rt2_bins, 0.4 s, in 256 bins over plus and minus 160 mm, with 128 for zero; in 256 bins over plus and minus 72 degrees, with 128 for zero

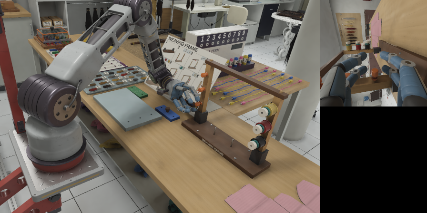R 807 -31 121, -1 -99 -16, -1 16 -99, 28, tips 18 -22 147, 18 22 147, -18 27 147, -18 -23 146. Base. Camera 119 -678 648, 54 67 -51, 81 -59 8

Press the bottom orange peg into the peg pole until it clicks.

0 124 128 128 128 128 128 201 128 129 128 128 128 128 128 126 128 128 129 128 128 128 128
